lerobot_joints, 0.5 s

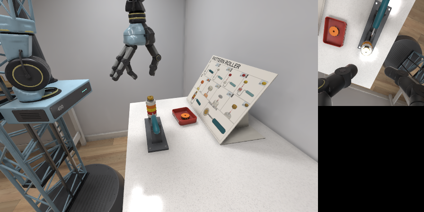R joints -35 6 -37 121 5 54 144, 547 -2 256, 0 0 -100, -86 -52 0, 54, tips 0 -39 176, 30 120 161, 0 38 178, -30 117 163. Torso joints 545. Base. Camera 649 -580 404, -7 88 -47, 100 5 -6
{"j1.pos": -34.9, "j2.pos": 6.5, "j3.pos": -37.4, "j4.pos": 120.7, "j5.pos": 5.0, "j6.pos": 54.2, "j7.pos": 143.5, "grip.pos": 35, "thumb_x.pos": 0.0, "thumb_y.pos": -39.3, "thumb_z.pos": 175.7, "index_x.pos": 30.3, "index_y.pos": 120.2, "index_z.pos": 161.0, "middle_x.pos": 0.0, "middle_y.pos": 37.6, "middle_z.pos": 178.2, "ring_x.pos": -30.3, "ring_y.pos": 117.2, "ring_z.pos": 162.8, "t1.pos": 545.2, "forward.pos": 0.0, "left.pos": 0.0, "turn_left.pos": 0.0}

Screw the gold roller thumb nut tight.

{"j1.pos": -35.1, "j2.pos": 3.9, "j3.pos": -36.6, "j4.pos": 120.4, "j5.pos": 2.7, "j6.pos": 56.7, "j7.pos": 138.9, "grip.pos": 37, "thumb_x.pos": 0.0, "thumb_y.pos": -40.8, "thumb_z.pos": 175.7, "index_x.pos": 30.3, "index_y.pos": 125.3, "index_z.pos": 156.2, "middle_x.pos": 0.0, "middle_y.pos": 38.6, "middle_z.pos": 178.2, "ring_x.pos": -30.3, "ring_y.pos": 123.6, "ring_z.pos": 157.4, "t1.pos": 545.1, "forward.pos": 0.0, "left.pos": 0.0, "turn_left.pos": 0.0}
